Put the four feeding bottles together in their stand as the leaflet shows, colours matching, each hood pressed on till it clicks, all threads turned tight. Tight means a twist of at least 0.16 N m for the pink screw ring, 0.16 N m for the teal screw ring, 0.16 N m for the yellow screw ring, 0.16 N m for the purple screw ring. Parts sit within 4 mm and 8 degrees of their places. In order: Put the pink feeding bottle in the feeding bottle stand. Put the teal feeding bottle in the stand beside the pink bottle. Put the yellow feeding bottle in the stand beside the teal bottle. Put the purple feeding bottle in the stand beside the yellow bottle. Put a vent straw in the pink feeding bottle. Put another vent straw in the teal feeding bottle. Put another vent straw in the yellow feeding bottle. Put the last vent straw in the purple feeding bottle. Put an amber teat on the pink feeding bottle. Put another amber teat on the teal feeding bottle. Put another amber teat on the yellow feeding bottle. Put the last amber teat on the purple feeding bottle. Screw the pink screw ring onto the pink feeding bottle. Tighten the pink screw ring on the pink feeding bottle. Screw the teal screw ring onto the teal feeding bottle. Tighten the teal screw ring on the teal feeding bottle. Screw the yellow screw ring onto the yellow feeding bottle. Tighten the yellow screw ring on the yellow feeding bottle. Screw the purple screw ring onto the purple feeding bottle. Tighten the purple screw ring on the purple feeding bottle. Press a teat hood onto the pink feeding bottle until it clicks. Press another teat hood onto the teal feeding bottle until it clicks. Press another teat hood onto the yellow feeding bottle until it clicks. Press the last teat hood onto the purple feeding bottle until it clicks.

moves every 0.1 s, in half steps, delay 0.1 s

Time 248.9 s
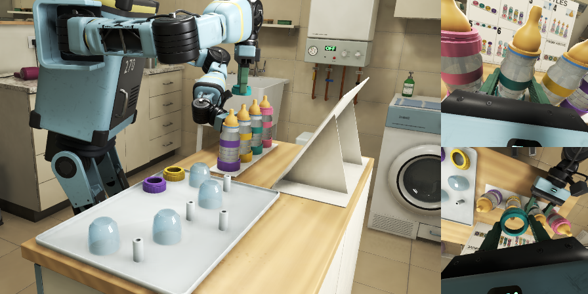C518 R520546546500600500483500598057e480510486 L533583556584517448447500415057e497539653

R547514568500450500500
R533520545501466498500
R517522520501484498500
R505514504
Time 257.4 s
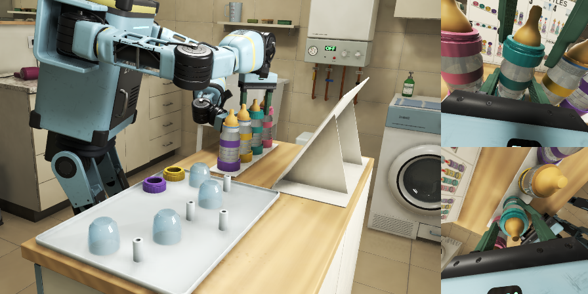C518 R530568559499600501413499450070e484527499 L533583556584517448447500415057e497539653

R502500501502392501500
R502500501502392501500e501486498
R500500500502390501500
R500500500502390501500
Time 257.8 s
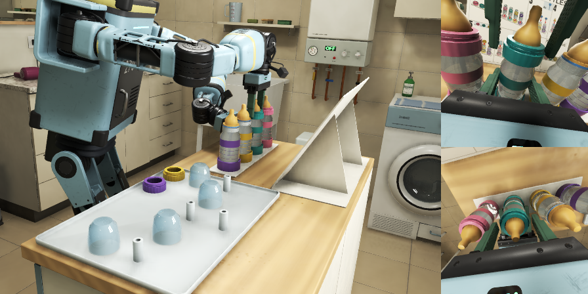C518 R530567559498600500477500403070e484525499 L533583556584517448447500415057e497539653

R499502502502392499500
R499500502502392499500
R500500500502390501500e501488496
R500500500502392501500
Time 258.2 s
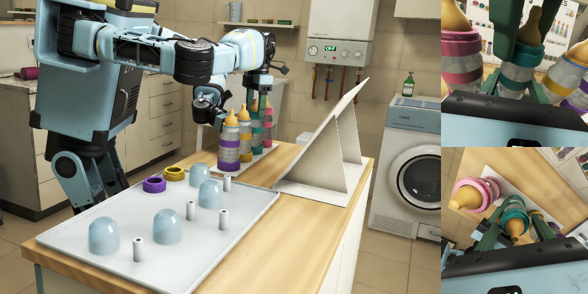C518 R530568559499600500555501416070e484523498 L533583556584517448447500415057e497539653

R498500499502392501500
R498500499502392501500
R500500500502390501500
R500500500502392501500e501490498
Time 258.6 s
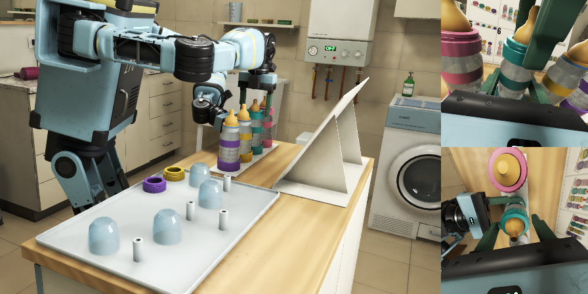C518 R530568559498600500598502482070e484523498 L533583556584517448447500415057e497540653

R500500500502392499500
R500500500502392499500
R498500499502390501500
R498500499502390501500
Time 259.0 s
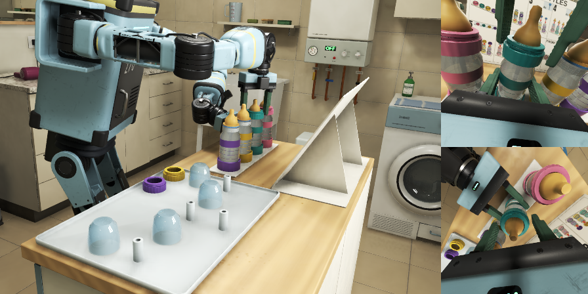C518 R530568559498600501580501559070e484521497 L533583556584517448447500415057e497540653

R500500500502390501500e499490498
R500500500502392499500
R500498500502392499500
R501502498502392501500
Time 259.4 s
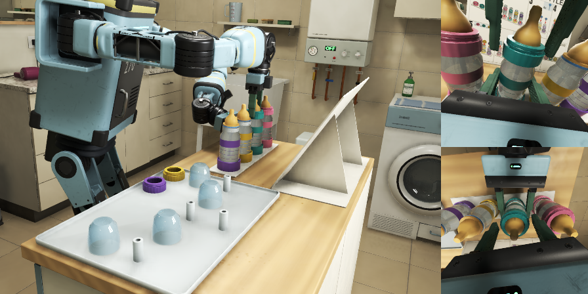C518 R530568559499600501512500599070e484520497 L533583556584517448447500415057e497539653

R500500500502398501500
R500500500502436501500
R500500500500478500500
hold
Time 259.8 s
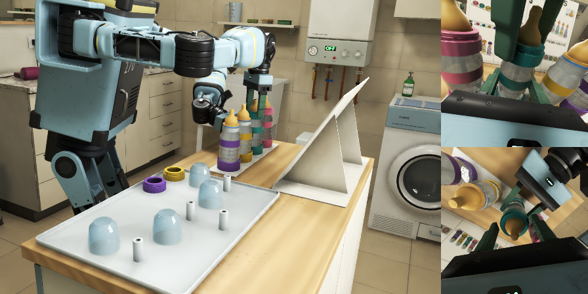C518 R530568559498600500464499593070e484520497 L533583556584517448447500415057e497540653

R500500500500500500500
hold
R500500500500500500495
hold
R500500500500500500495
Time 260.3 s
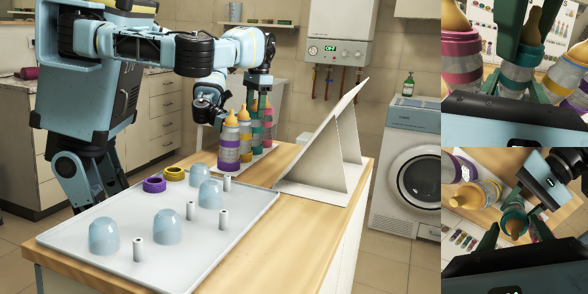C518 R530568559498600500464499593061e484520497 L533583556584517448447500415057e497539653

hold
R500500500500500500495
hold
R500500500500500500495
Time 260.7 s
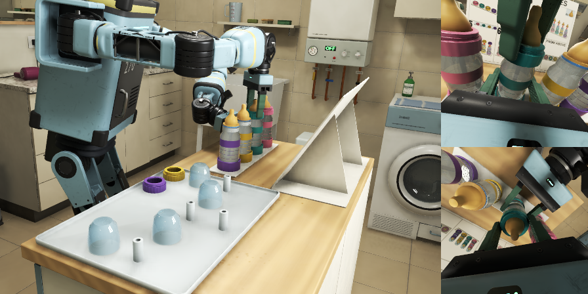C518 R530568559498600500464499593058e484520497 L533583556584517448447500415057e497539653

hold
R500500500500508500500
R500500500500546500500e501496498
R500500500498588499500
R500500500498608499500
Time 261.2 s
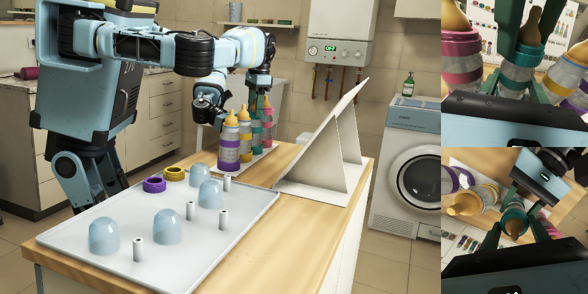C518 R530568559498600501497499600058e484520497 L533583556584517448447500415057e497540653

R500500500496612499500
R500500500496612501500e501500504
R500500500496612501500
R500500500496612501500
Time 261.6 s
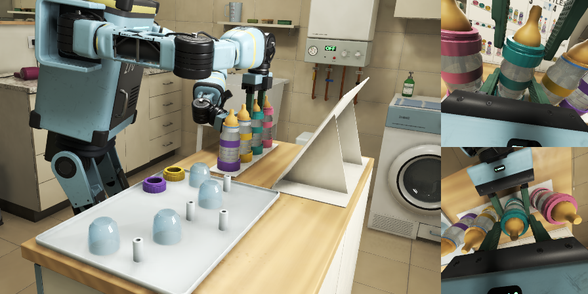C518 R530568559499600501572500570058e484521497 L533583556584517448447499415057e497539654

R500502500495612503500e501502504
R500502500497612503500
R500500500498612501500
R499500498498612501500
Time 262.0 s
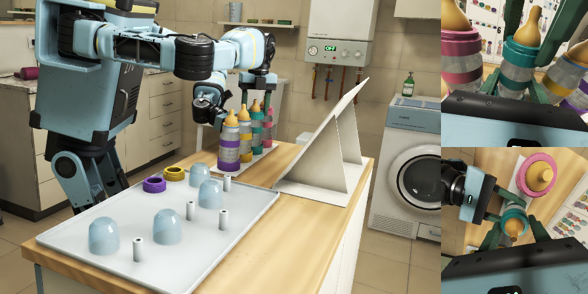C518 R530568559500600501600501493058e484522498 L533583556584518448447500415057e497539654

R499500498497612503500e499502502
R501500498497612503500
R500500500498612501500
R500502500498612499500e498506499
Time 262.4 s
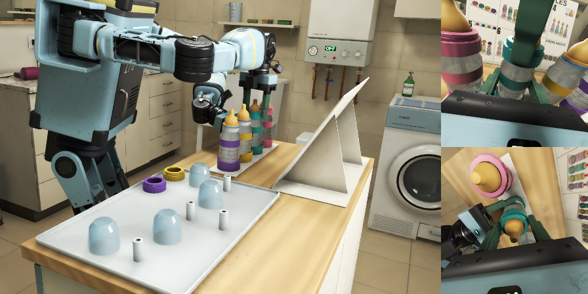C518 R530568559499600500562501421058e484524498 L533583556584517448447500415057e497539653

R498502499498612499500
R499500498498612501500
R499502498498612501500
R501500498496612501500e499504502
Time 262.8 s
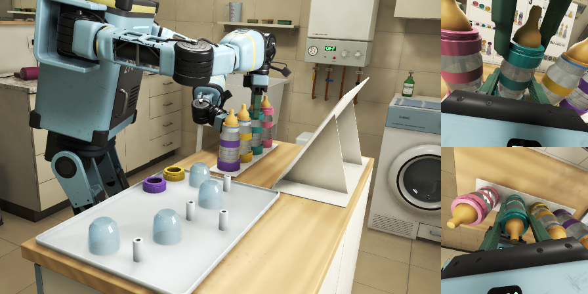C518 R530568559499600502482501402058e484526498 L533583556584517448447500415057e497540653

R499500498496612501500
R498500499496612501500
R498502499496612501500e501506504
R498500499496612501500
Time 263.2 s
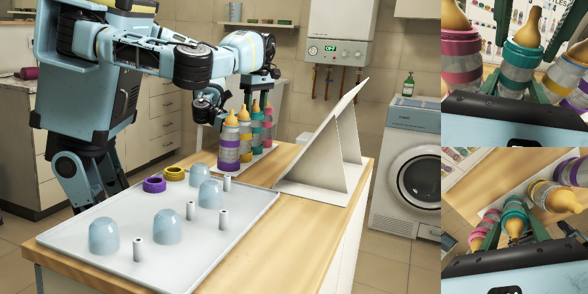C518 R530568559499600501416500446059e483527499 L533583556583518447447500415057e497539654

R498502499498606501500
R500502500499568502500
R500502500500526500500
hold
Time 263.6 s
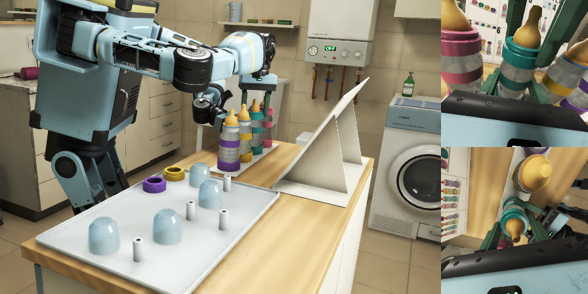C518 R530568558499600501400499493058e483529499 L533583556583518447446500416057e497539654

hold
R500500500499502502514 L500498500500496500517
hold
R500500500 L500500500
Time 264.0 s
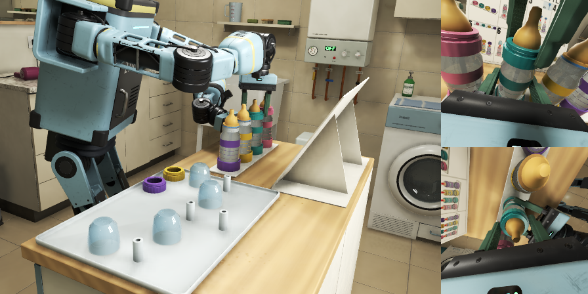C518 R530568558498600501400498493072e483529499 L533583556584517448447500415074e497539653

R500500500500502500500
R500496500 L498500501
R500480500 L483498509
R498460499e505470497 L465494519
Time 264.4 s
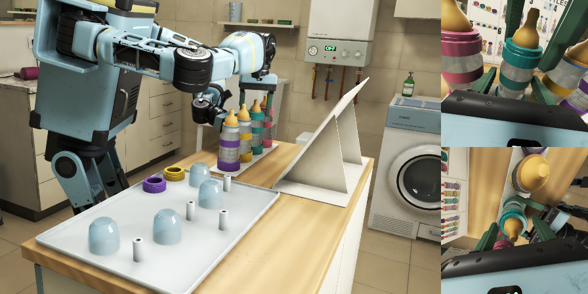C518 R530567558498600501400498494072e483528499 L532583557584518449448500415074e497540654

R492432491500492500500e503438482 L445488532
R481414478500482500500e497416466 L430486532
R461422455501464498500e482422441 L426490503
R442448435500450500503e467446421 L431496465
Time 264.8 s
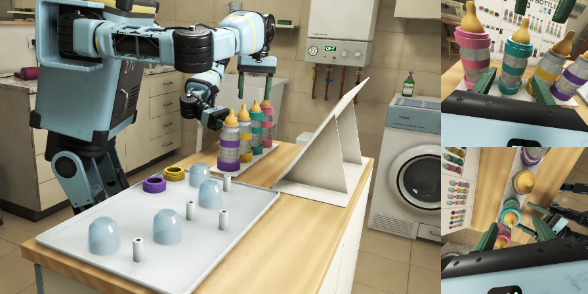C518 R525551554499600500402499480072e482513492 L518581562584518449448500415074e496541657

R431474421502440501500e455476412 L442498435
R428494418501436502500 L455500426
R426506420499436502500 L469500441
R425514422500436500500 L481500465
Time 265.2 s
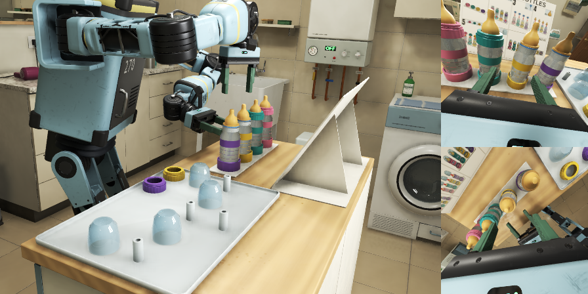C518 R510548537499600500421499439075e471511473 L508580549584518449448500415074e494547643

R425518422500436500500 L492500485
R426522420499436502500
R427526420499438502500
R431532423500438500500
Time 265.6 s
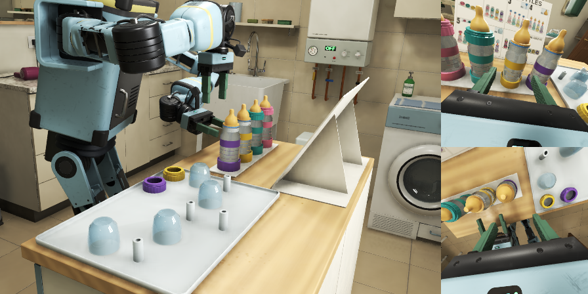C518 R494553520500600500458500409075e454515456 L507580547584518449448500415074e494547641

R432542426500440500500
R433552428499444502500
R441566439499450502500
R451578448500458500500
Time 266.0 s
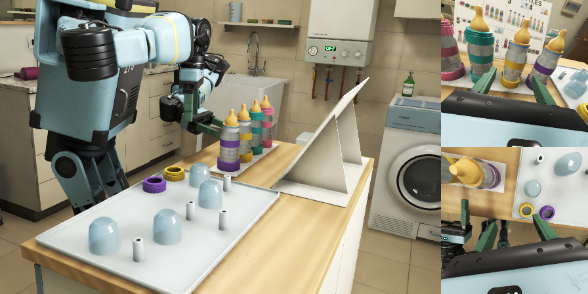C518 R480564505500600500499500400075e432518445 L507580547584518449448500415074e494547641

R465584463500470500500
R478582477500482500500
R489562488499490502500
R497538497
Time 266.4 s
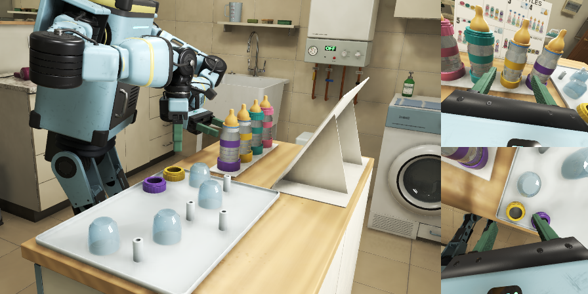C518 R474581499500600500515500401075e423521442 L507580547584518449448500415074e494547641

R500518500
hold
hold
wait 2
R496516499
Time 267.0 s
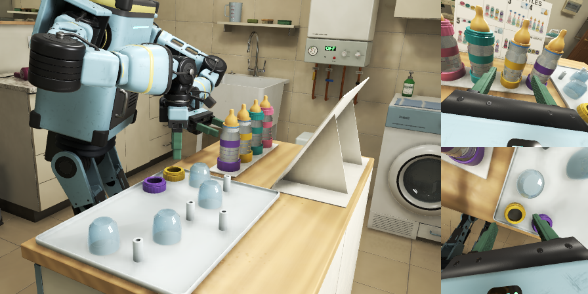C518 R474583499500600500515500401075e423522443 L507580547584518449448500415074e494547641

R490534497
R490552497e498506499
R496562499
R500552500
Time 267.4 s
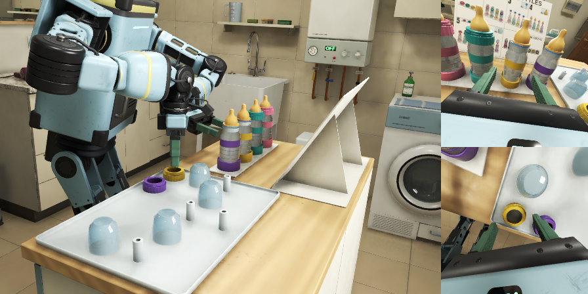C518 R473592499500600500515500401075e423524443 L507580547584518449448500415074e494547641

R499534502
R500516500
R500506500
hold
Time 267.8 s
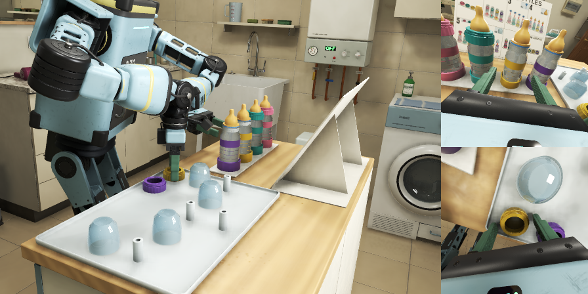C518 R473598499500600500515500401075e423525443 L507580547584518449448500415074e494547641

hold
R500500500500500500460
R500500500500500500460
R500500500500500500460
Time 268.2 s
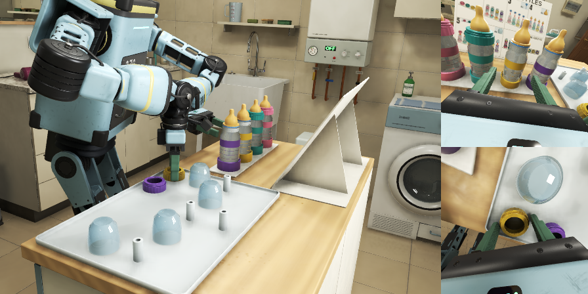C518 R473598499500600500515500401058e423525443 L507580547584518449448500415074e494547641

R500500500500500500490
R500500500500500500490
R500500500500500500490
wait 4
R500480500 L512502493
R502454501500498500500 L528504483
R505424504500490500500 L540506476
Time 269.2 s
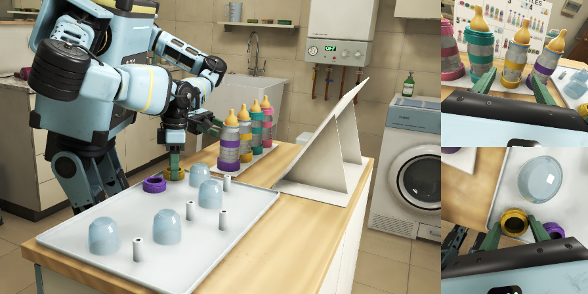C518 R473595499500600500515500401057e423524443 L509581546584518449448500415074e494547640

R512404510500478500500 L546508472e503488484
R520396518500458500500 L548508472
R530398525502438501500 L545508474
R538408534501418502500 L535508479
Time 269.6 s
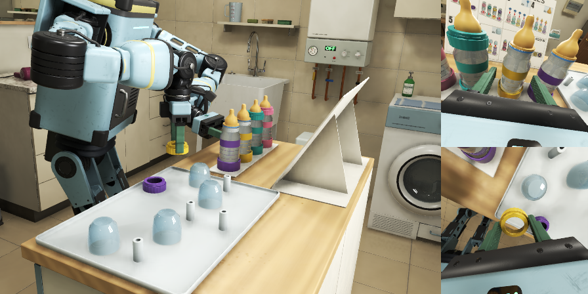C518 R476575502501600500538500407057e427519443 L519582540584517449448500415074e494545636

R544416540499404502500e574480524 L523506486
R550432544500398500500e577480529 L512504495
R550446544500396500500 L502500499500502500460
R548458543500394500500 L500500500500500500460
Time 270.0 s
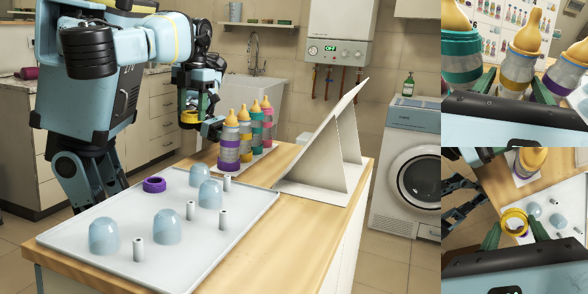C518 R486558510500600500589500455057e443516449 L523584537584518449448500415073e494546635

R548464543500392500500 L500498500500500500460
R548472541500394500500 L500500500500500500490
R548476541502396501500e553490540 L500500500500500500490
R550478544502394499500e549484539 L500500500500500500490
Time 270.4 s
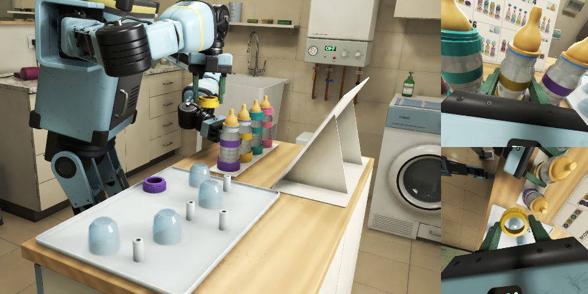C518 R496550519500600500594501533057e457514458 L523583537584518449448500415057e494545635

R548480543501394498500e546472541
R548486543500394500500e544478540
R548484541501394498500e541486543
R548492541502394501500e539492545
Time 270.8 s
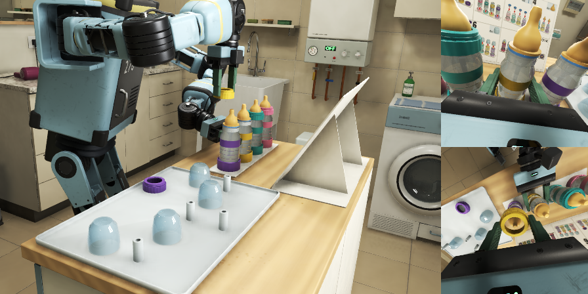C518 R507546528500600500542500591057e467510467 L523583537584518449448500415057e494545635

R546496541502394501500e535478544
R544506540501400498500e532484541
R538518534501414498500e527502537
R524526524501442498500
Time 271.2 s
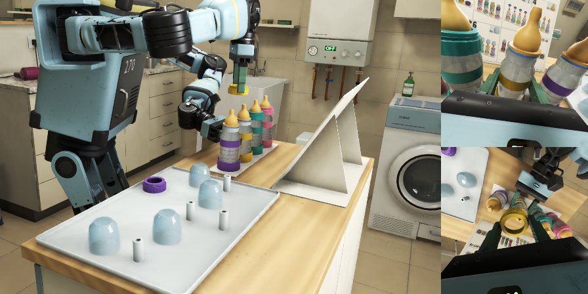C518 R517546537500600500468500595057e474508476 L523583537584518449448500415057e494545635

R512526510501472498500
R503520503500490500500 L498500499
hold
hold
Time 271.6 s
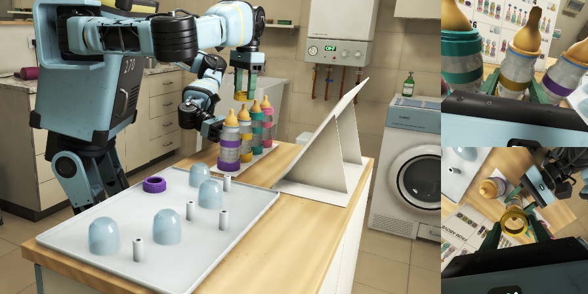C518 R519551539500600500450500587057e475510478 L523583537584518448448500415057e494545635

hold
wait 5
R502518499
R502538499502500499500
R501558498
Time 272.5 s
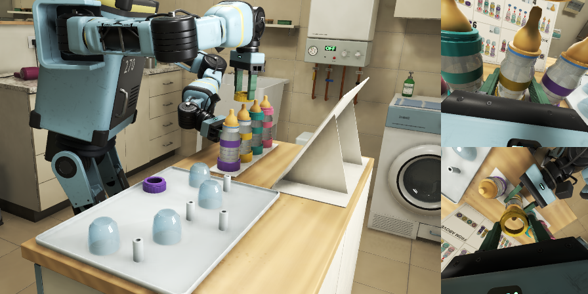C518 R520553539500600500450500587057e475512477 L523583537584518448448500415057e494545635

R501562498
R500554500
R500540500
R500528500
